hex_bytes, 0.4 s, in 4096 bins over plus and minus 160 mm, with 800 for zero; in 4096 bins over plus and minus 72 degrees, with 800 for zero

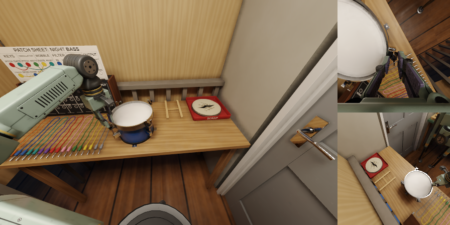R -281 357 379, 0 100 0, -47 0 -88, 20. Head -16 39. Camera 533, 0 63 78, 100 0 0

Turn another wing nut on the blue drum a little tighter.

800800800800800800FFF800800
